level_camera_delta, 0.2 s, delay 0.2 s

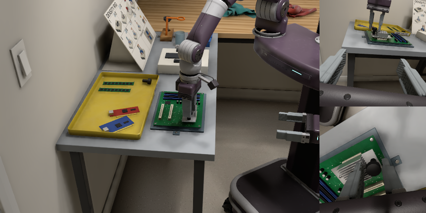R 80 739 1081, -1 100 0, -42 0 -91, 34. L 369 735 976, -95 7 31, 32 2 95, 94. Base. Camera 1609, -2 55 83, 100 3 0

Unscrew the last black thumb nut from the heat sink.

R500500500498612500500 L500500500500500500500 B500500500
